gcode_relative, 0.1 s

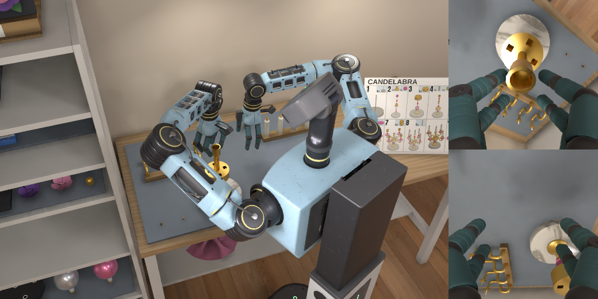R 462 -139 178, 4 9 -100, -91 42 0, 88, tips 19 -52 131, 19 52 132, -19 51 131, -19 -52 132. L 445 43 253, 0 0 -100, -16 99 0, 35, tips 18 26 131, 19 -26 131, -19 -25 131, -19 26 131. Base. Camera -455 731 1285, 57 -47 -68, -65 -76 -3

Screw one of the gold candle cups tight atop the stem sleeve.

T1 G91 G1 X0.0 Y0.0 Z0.0 A0.0 B0.0 C0.0 S88.7
T2 G91 G1 X0.0 Y0.0 Z0.0 A0.1 B0.1 C0.2 S35.2
